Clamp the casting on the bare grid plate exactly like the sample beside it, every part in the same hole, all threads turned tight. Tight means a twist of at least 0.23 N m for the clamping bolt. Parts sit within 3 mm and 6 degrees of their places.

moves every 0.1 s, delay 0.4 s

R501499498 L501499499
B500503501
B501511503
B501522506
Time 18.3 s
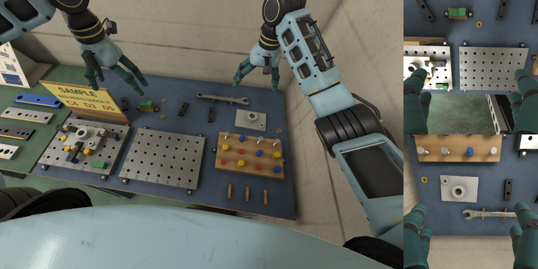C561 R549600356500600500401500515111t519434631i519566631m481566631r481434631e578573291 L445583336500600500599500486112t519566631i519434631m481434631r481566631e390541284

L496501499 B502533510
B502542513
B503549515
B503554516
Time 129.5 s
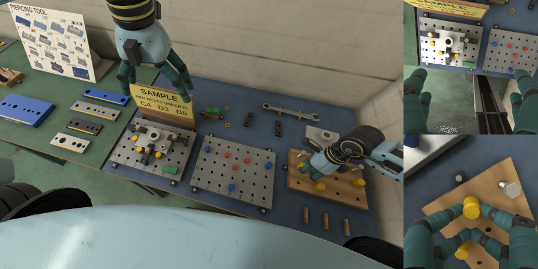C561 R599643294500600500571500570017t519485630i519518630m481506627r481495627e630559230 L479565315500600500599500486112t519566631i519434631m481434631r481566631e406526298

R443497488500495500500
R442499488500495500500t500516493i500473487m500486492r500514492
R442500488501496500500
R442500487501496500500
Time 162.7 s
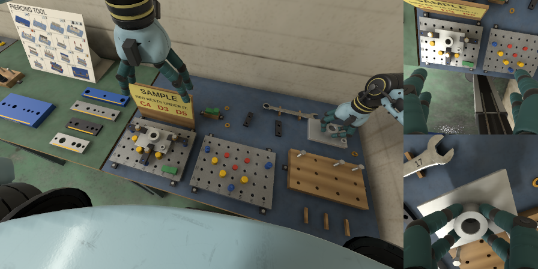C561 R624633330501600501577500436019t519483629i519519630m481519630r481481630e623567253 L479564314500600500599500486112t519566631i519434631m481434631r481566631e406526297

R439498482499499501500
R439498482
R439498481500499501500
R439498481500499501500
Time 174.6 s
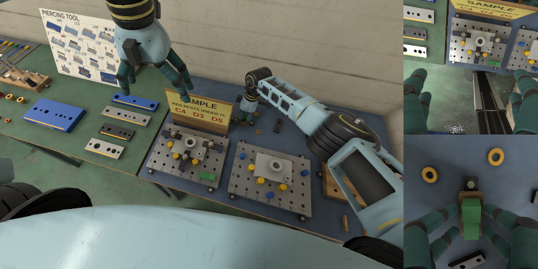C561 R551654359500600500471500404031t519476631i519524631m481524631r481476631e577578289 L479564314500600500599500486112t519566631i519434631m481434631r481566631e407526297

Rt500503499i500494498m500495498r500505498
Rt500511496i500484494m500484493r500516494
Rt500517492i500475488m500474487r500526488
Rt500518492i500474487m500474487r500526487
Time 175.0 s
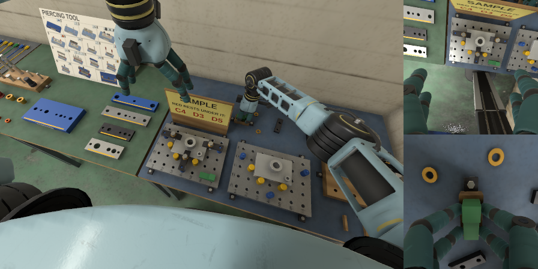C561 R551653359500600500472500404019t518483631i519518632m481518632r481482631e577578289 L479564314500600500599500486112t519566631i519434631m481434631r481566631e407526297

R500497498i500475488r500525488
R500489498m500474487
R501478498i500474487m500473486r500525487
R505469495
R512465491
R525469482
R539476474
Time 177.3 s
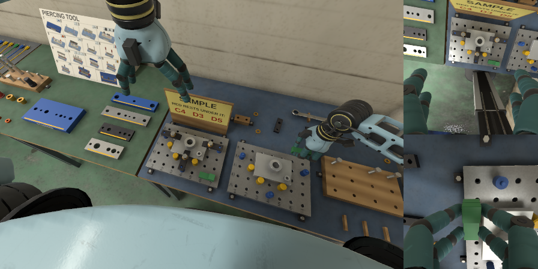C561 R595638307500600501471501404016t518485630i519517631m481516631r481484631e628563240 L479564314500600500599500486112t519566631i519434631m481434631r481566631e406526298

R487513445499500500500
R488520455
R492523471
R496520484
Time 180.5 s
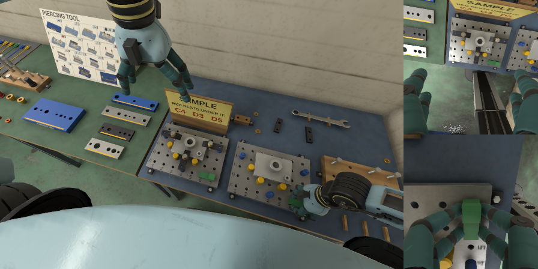C561 R588654267499600499473499404015t518485630i519517631m481516631r481484631e630553222 L479564315500600500599500486112t519566631i519434631m481434631r481566631e406526298

Rt500501500i500501500m500501500r500501500
Rt500498500i500502500m500502500r500498500
Rt500496500i500504500m500504500r500496500
Rt500492500i500507500m500507500r500492500
Rt500491500i500507500m500507500r500492500
Rt500491500m500505500
Rt500494500i500502500m500502500r500497500
R500494499
R500483499i500498500m500498500r500501500
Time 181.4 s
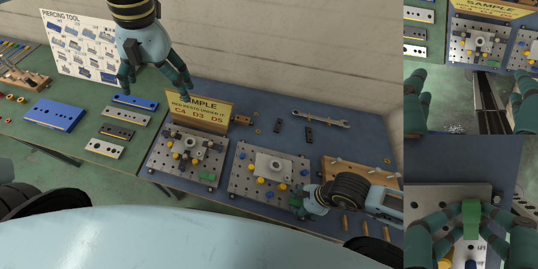C561 R588654267499600499473499404024t519481631i519521631m481521631r481480631e631553223 L479564315500600500599500486112t519566631i519434631m481434631r481566631e407526298

R500474502500498500500t500504499i500492498m500492498r500507498
R502473506500495500500t500510498i500486496m500486496r500514496
R508477517500488500500t500501501i500498500m500499500r500502500
R516483532500480500500t500499501i500505501m500506501r500495501
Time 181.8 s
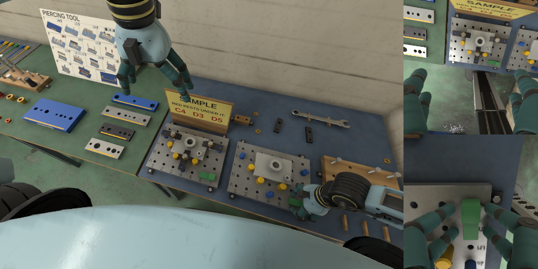C561 R589654267499600499473499404037t519472631i519526631m481525631r481475631e631553222 L479564315500600500599500486112t519566631i519434631m481434631r481566631e407526298

R522489545500472500500
R525494552500468499500r500494501
R525497553501466499500r500497501
R526498553501466499500
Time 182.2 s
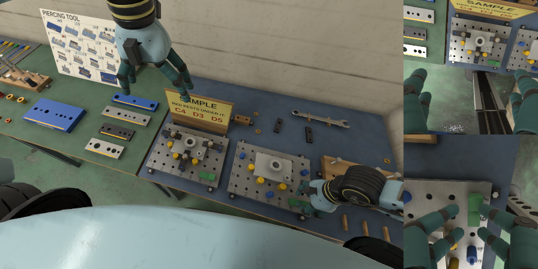C561 R590645270499600499479499402022t519478630i519517629m481516629r481484629e631548220 L479564315500600500599500486112t519566631i519434631m481434631r481566631e407526298

R526499553501466500500
R526499553501466500500e495520533
R526499553501466499500e493518536
R526499554502466499500
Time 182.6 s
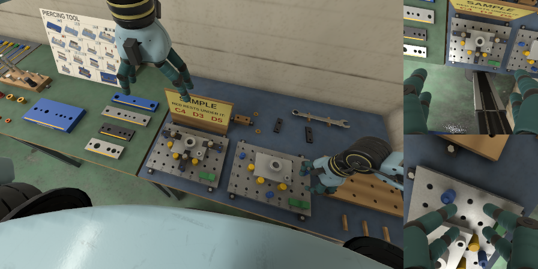C561 R598642287499600499515499401033t519475631i519524631m481525631r481476631e631554226 L479564315500600500599500486112t519566631i519434631m481434631r481566631e406526298

R526499554502466499500
R526500553502466499500
R526503553502466499500
R526508552502466499500
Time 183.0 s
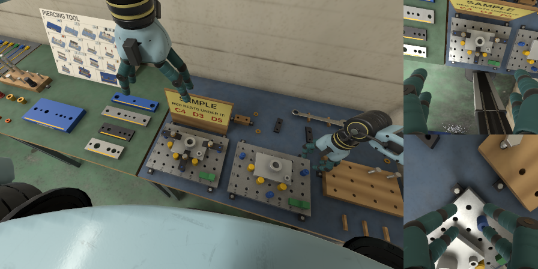C561 R608642306499600498555499416033t519475631i519524631m481525631r481475631e629562238 L479564315500600500599500486112t519566631i519434631m481434631r481566631e406526298

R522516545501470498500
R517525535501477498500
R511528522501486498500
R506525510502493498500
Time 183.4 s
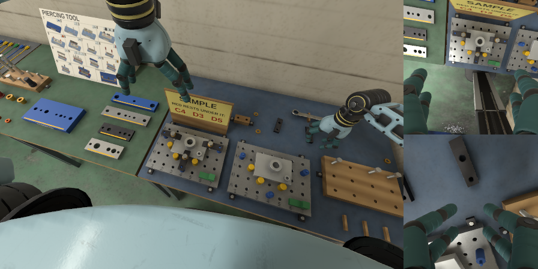C561 R617643326499600499584501446033t519475631i519525631m481525631r481475631e624568252 L479564315500600500599500486112t519566631i519434631m481434631r481566631e406526298

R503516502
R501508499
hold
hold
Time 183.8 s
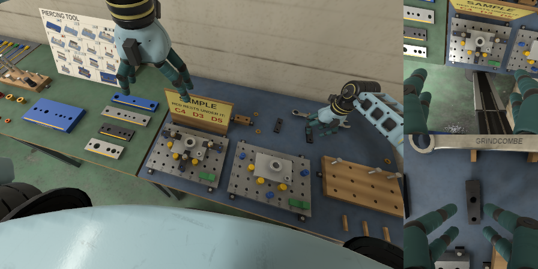C561 R624650340498600499597501474033t519475631i519525631m481525631r481475631e613573267 L479564314500600500599500486112t519566631i519434631m481434631r481566631e406526297

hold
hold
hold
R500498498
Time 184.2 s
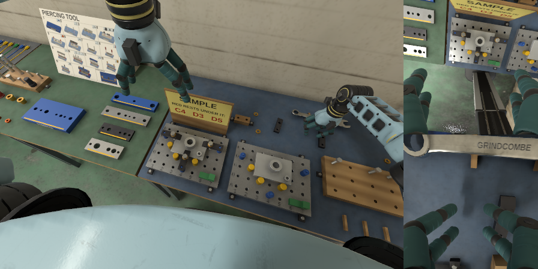C561 R625654341500600500597500476033t519475631i519525631m481525631r481475631e611574269 L479564314500600500599500486112t519566631i519434631m481434631r481566631e406526298

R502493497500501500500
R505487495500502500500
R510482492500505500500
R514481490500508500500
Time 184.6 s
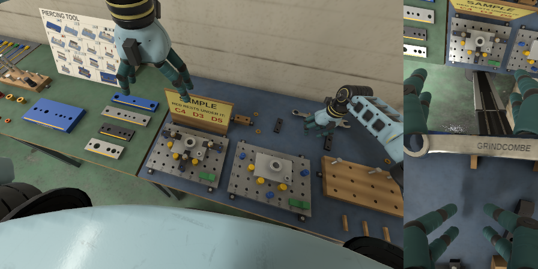C561 R625654341500600500597500476033t519475631i519525631m481525631r481475631e611574269 L479564314500600500599500486112t519566631i519434631m481434631r481566631e406526297

R515487490500508500500
R512495491500507500500
hold
R502500497
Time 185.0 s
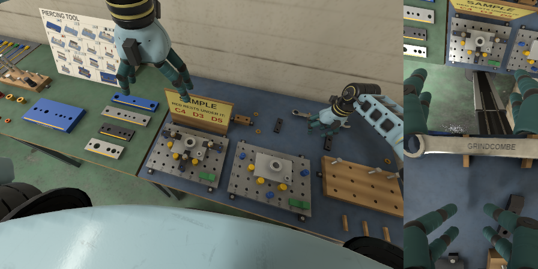C561 R627650339500600500596500473033t519475631i519525631m481525631r481475631e614573267 L479564314500600500599500486112t519566631i519434631m481434631r481566631e406526297

hold
hold
hold
hold
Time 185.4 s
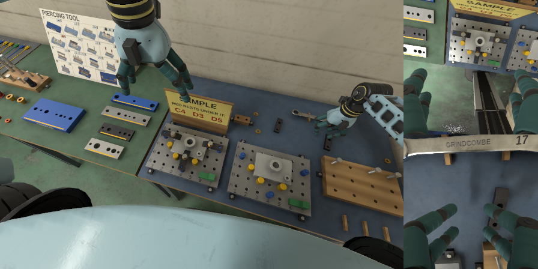C561 R631648337500600500594500465033t519475631i519525631m481525631r481475631e616571264 L479564314500600500599500486112t519566631i519434631m481434631r481566631e406526298

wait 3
B500497500
B499490500
R500499498 B498484500
B498486500
hold
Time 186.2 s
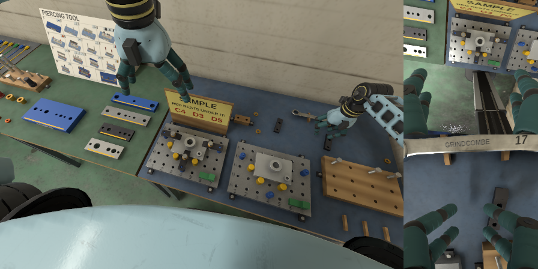C561 R631648337500600500594500465033t518475631i519525631m481525631r481475631e616571264 L479564314500600500599500486112t519566631i519434631m481434631r481566631e406526297

R498499499
hold
hold
hold
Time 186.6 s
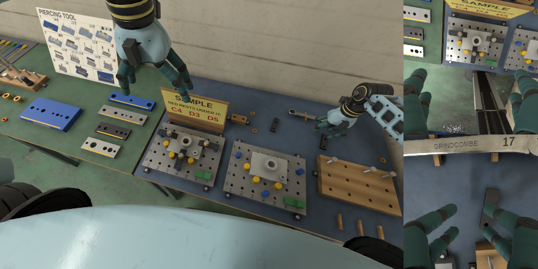C561 R631648337500600500594500465033t519475631i519525631m481525631r481475631e616571264 L479564314500600500599500486112t519566631i519434631m481434631r481566631e406526297

hold
hold
hold
hold
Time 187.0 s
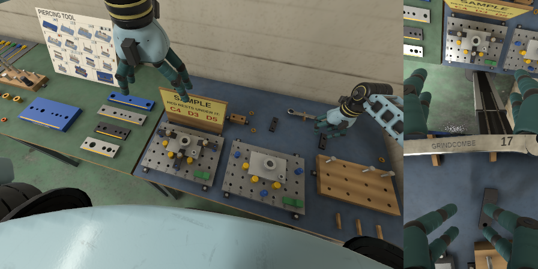C561 R631648337501600500594500466033t519475631i519525631m481525631r481475631e617571264 L479564315500600500599499486112t519566631i519434631m481434631r481566631e407526297

hold
hold
hold
R504502496500502500500
